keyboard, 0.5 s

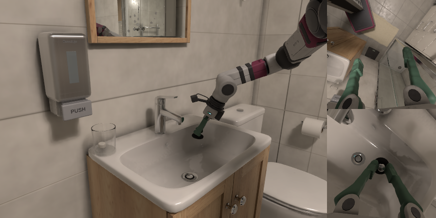R 145 346 875, -40 89 20, 39 -3 92, 19. L 185 31 77, 0 100 0, 0 0 -100, 100. Camera 1208, 0 28 96, 100 0 0

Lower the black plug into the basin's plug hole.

R> a1 f69 s79 k2 q1 l3 x19
